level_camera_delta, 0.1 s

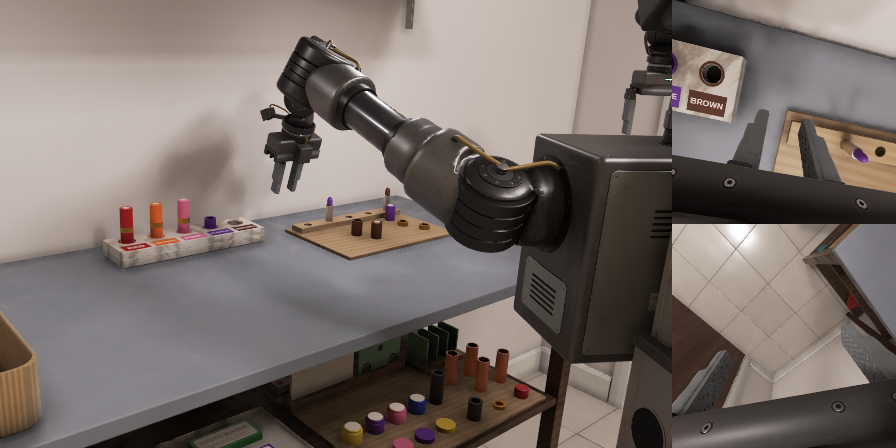R 689 197 1475, 0 100 0, -98 0 -17, 110. L -95 352 1442, -20 95 22, 76 1 65, 32. Base. Camera 460, 1 29 96, 100 -5 0

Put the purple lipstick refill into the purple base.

R500500500 L553498527500502499500 B500500500
